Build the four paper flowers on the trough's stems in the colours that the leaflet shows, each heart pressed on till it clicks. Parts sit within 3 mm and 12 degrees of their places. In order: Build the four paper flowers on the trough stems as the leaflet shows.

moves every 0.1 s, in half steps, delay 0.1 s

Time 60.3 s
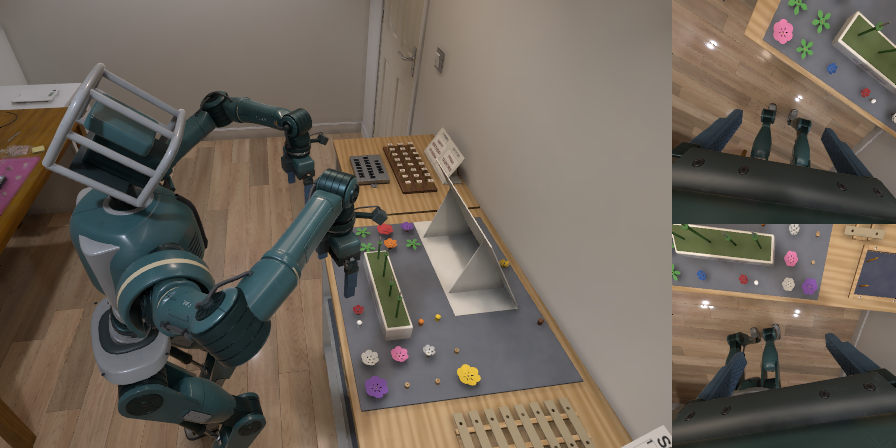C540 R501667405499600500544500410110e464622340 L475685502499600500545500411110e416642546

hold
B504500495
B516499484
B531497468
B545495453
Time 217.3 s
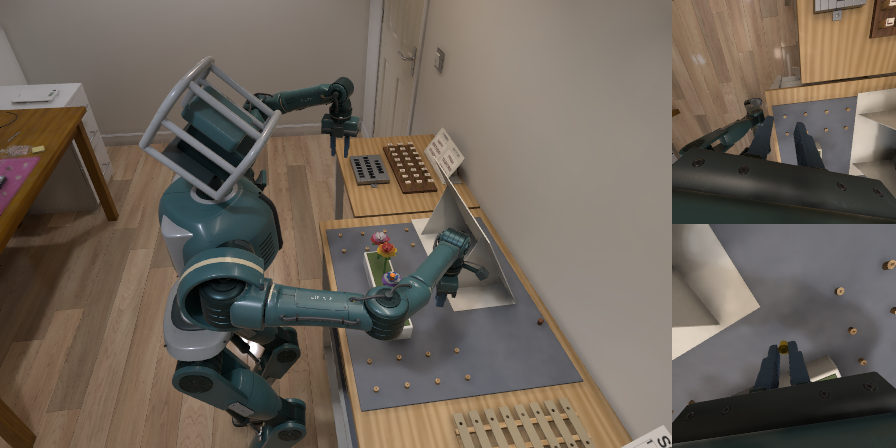C540 R571730443500600499488499401014e524669385 L505685554500600500598500479029e439658579

R457418553
R449428560
R444438567
R441450572
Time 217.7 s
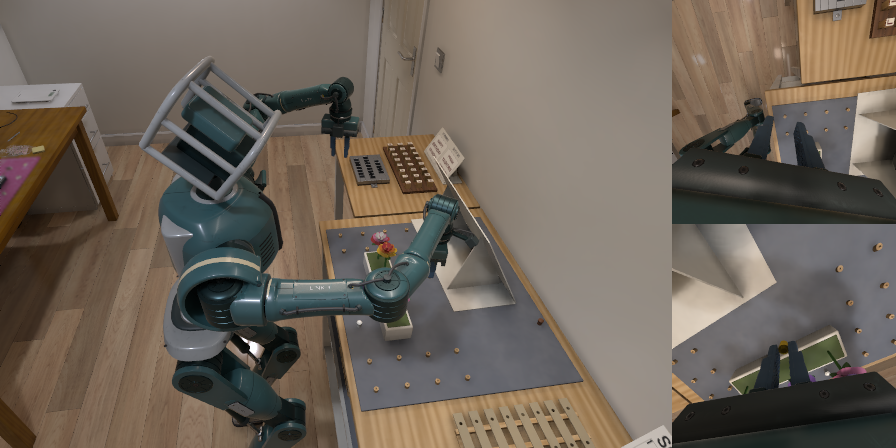C540 R563713454500600499488499401014e524661390 L505685554500600500598500479029e439658579

R440456576
R437464577
R434474580
R433484582
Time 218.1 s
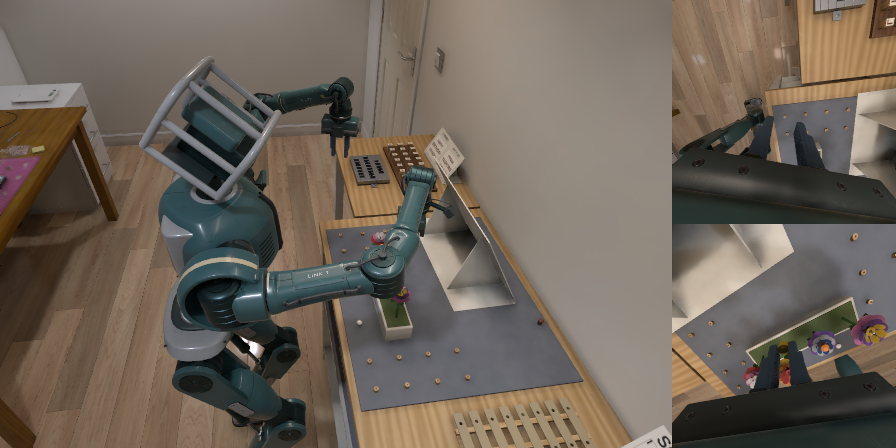C540 R550703470500600499487499401014e523656400 L505685554500600500598500479029e439658579

R436494579
R446512566
R459530547
R478538525
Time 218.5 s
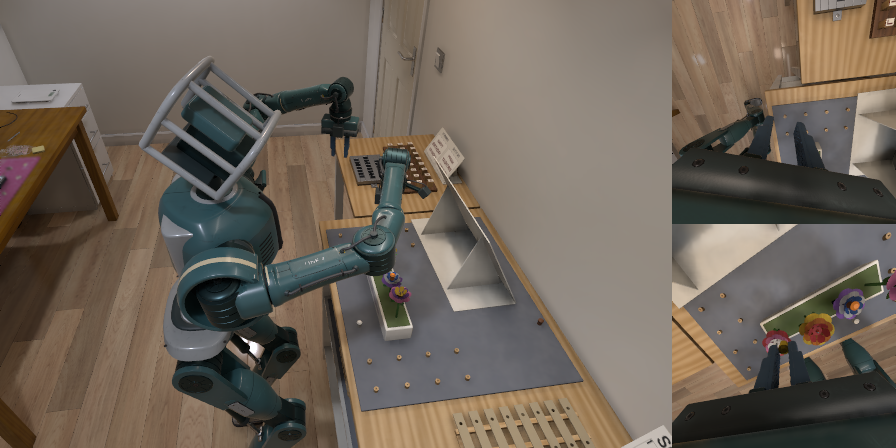C540 R537702486500600499488499401014e520655413 L505685554500600500598500479029e439658579

R492534512
R499524502
R500516500
hold
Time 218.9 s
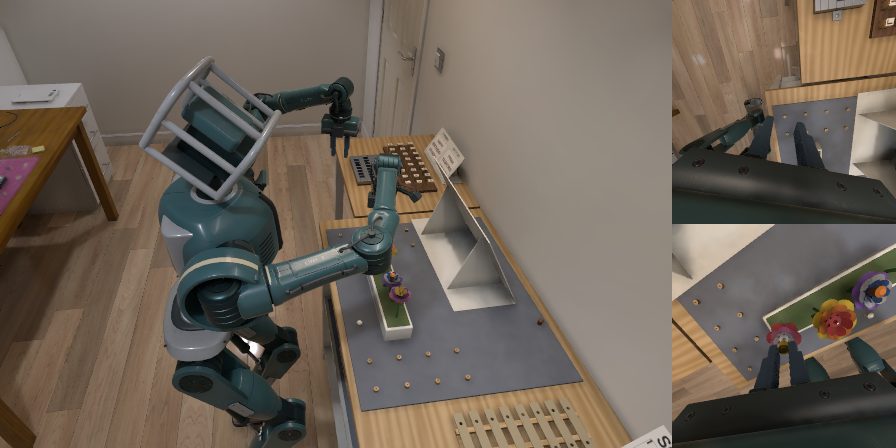C540 R534709489500600499488499401014e519658416 L505685554500600500598500479029e439658579

R500502500
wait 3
R500502500
R500506500
R500510500
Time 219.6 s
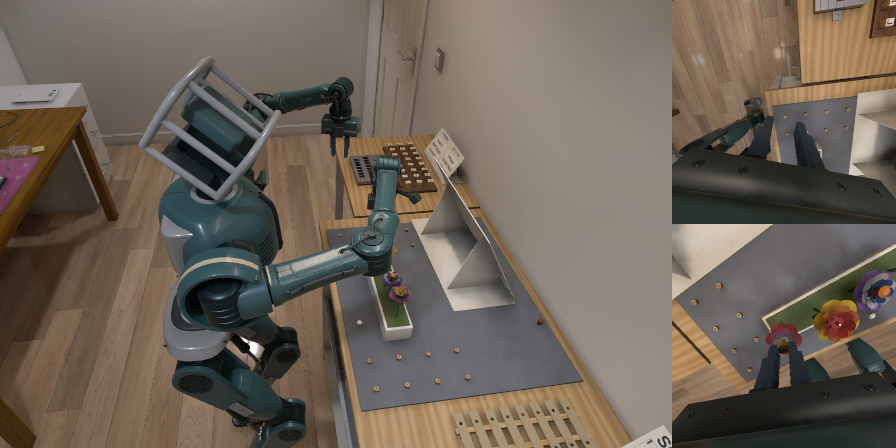C540 R534710489500600499488499401014e519659416 L505685554500600500598500479029e439658579

R500510500
R500508500
R500508500
R500508500
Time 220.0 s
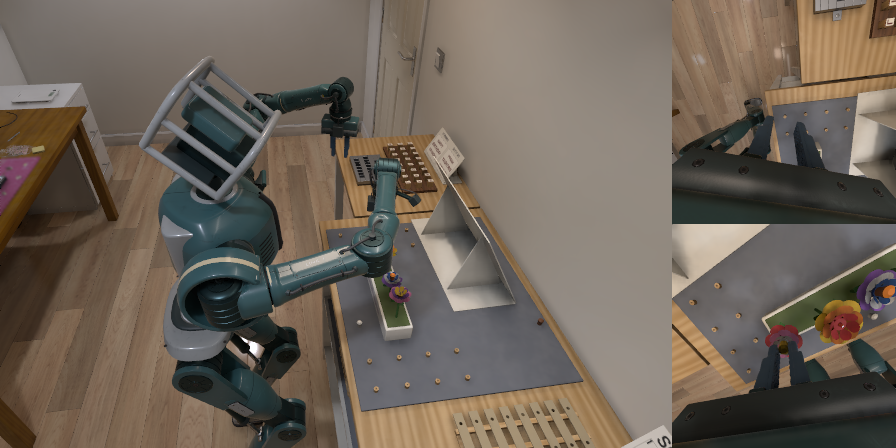C540 R534711489500600499488499401014e519659416 L505685554500600500598500479029e439658579

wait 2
R500506500
R500510500
R500512500
R500516500
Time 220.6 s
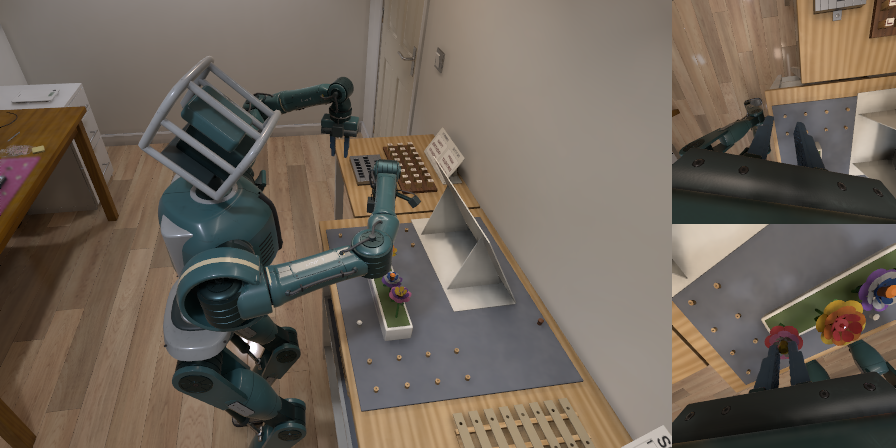C540 R534713489500600500488500401014e520660416 L504685554500600500598500479029e439658579

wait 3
R500508500
R500502500499500502510
R500500500499500502508
hold
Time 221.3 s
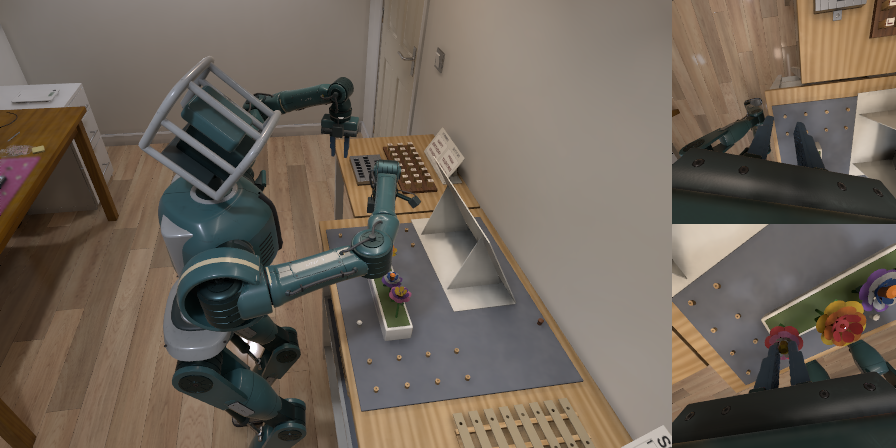C540 R534713489500600500488500401014e519660416 L504685554500600500598500479029e439658579

hold
R498496499
R500484500
R499470497
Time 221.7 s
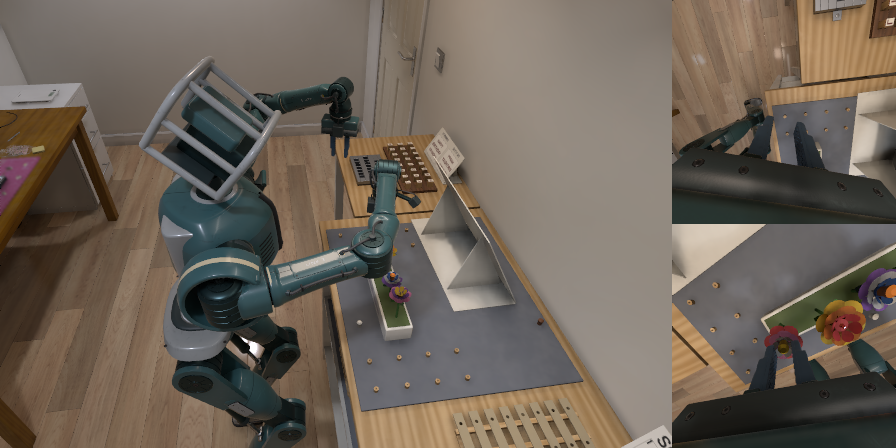C540 R534712489500600499488499401022e519660416 L505685554500600500598500479029e439658579

R495454482
R489446462500500500505
R480458432e518472427
R473480409
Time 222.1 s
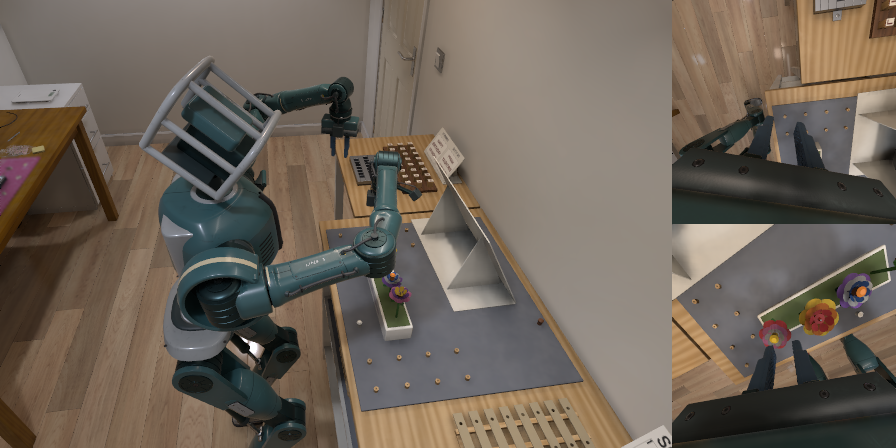C540 R533703484500600500488500401027e520656412 L505685554500600500598500479029e439658579

R472506397
R471522399
R470538401
R470550405
